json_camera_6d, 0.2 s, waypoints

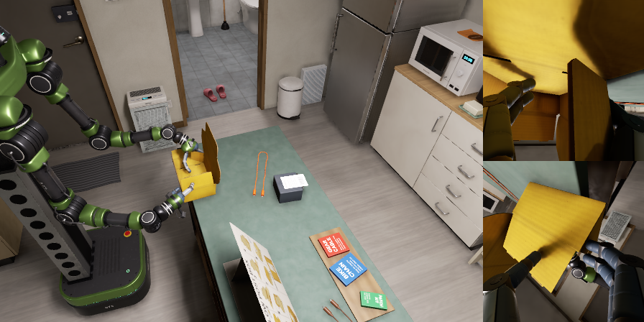R -261 127 1515, 25 -42 87, -81 40 43, 65, tips 0 -43 145, 12 41 146, -12 37 147. L -226 28 1714, 40 91 -8, 85 -35 39, 89, tips 0 55 145, 12 -50 147, -12 -53 147. Base. Camera 2064, -2 -72 -69
{"right": {"position": [-0.261, 0.127, 1.515], "rotation": [0.532, 0.812, 0.239, -0.809, 0.405, 0.425], "gripper": 0.065, "thumb": [0.000, -0.043, 0.145], "index": [0.012, 0.041, 0.146], "middle": [-0.012, 0.037, 0.147]}, "left": {"position": [-0.226, 0.028, 1.714], "rotation": [-0.333, 0.225, 0.916, 0.852, -0.345, 0.395], "gripper": 0.089, "thumb": [0.000, 0.055, 0.145], "index": [0.012, -0.050, 0.147], "middle": [-0.012, -0.053, 0.147]}, "base": [0.000, 0.000, 0.000]}

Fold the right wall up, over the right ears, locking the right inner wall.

{"right": {"position": [-0.252, 0.119, 1.520], "rotation": [0.547, 0.827, 0.131, -0.799, 0.469, 0.376], "gripper": 0.064, "thumb": [0.000, -0.043, 0.145], "index": [0.012, 0.038, 0.146], "middle": [-0.012, 0.038, 0.147]}, "left": {"position": [-0.235, 0.053, 1.733], "rotation": [-0.308, 0.166, 0.937, 0.860, -0.372, 0.349], "gripper": 0.097, "thumb": [0.000, 0.054, 0.146], "index": [0.012, -0.066, 0.148], "middle": [-0.012, -0.054, 0.147]}, "base": [0.000, 0.000, -0.001]}
